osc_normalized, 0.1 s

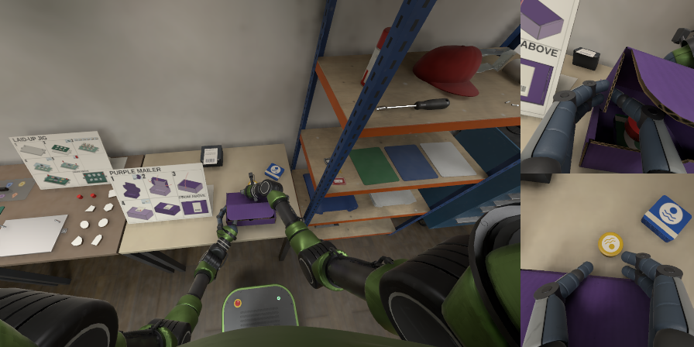R 625 -22 83, 59 1 -81, 15 -99 9, 40, tips 0 -29 146, 12 28 146, -12 28 146. L 506 105 109, 100 -1 -7, 0 -98 19, 0, tips 0 8 144, 12 -5 145, -12 -11 146. Base. Head -6 56. Camera 103 -7 991, 56 -6 -83, -10 -99 0

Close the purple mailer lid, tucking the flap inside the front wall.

[0.000, 0.000, 0.000, 0.000, 0.000, 0.000, 0.36, 0.000, 0.000, 0.000, 0.000, 0.000, 0.000, 0.000, 0.000, 0.000, 0.000, 0.000, 0.000, 0.000, 0.000, 0.000, 1.00, 0.000, 0.058, 0.023, 0.000, -0.068, 0.031, 0.000, -0.042, 0.013, 0.000, 0.000, 0.000, 0.000, 0.000]
